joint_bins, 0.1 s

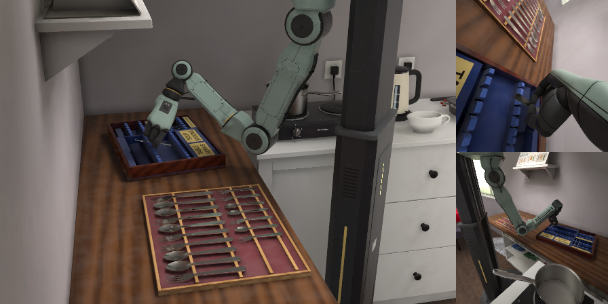R joints -2 15 113 38 -111 -97, 561 130 89, 44 2 -90, -31 94 -13, 0, tips 23 44 129, 25 66 130, 8 54 78, -13 51 69. Torso joints 682. Base. Camera -508 1581 813, 44 -81 -39, -88 -48 0

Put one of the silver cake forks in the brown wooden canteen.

134 136 115 129 128 120 0 128 128 128 128 128 128 128 128 128 128 128 128 128 128 128 128
